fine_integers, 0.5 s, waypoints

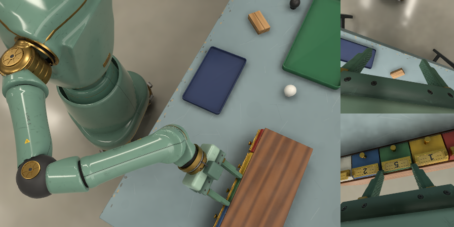R 730 -333 83, 76 -11 -64, 14 99 0, 65. L 456 204 207, 0 0 -100, 0 100 0, 110. Base. Camera 700 -479 844, -22 34 -91, 93 36 -9
72986,-33322,8292,1534,22653,-763,6489,45626,20404,20701,25,-31405,0,11000,0,0,0

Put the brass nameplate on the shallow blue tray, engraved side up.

73156,-33322,8189,1560,22588,-685,5589,45579,20419,20725,24,-31414,2,11000,-13,3,2
